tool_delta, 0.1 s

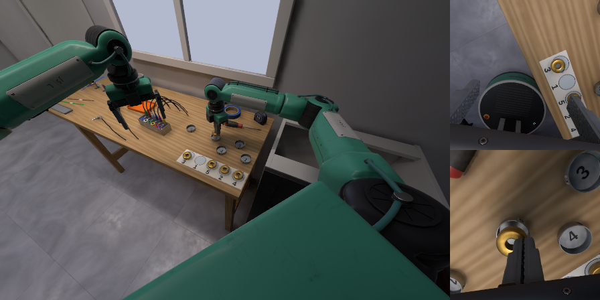R -35 493 556, 0 100 -1, 56 -1 -83, 1. L -267 313 412, 0 100 0, 88 0 48, 110. Camera 554, 0 75 66, 100 0 0

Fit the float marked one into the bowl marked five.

R498499504500500500499 L500500500500500500500
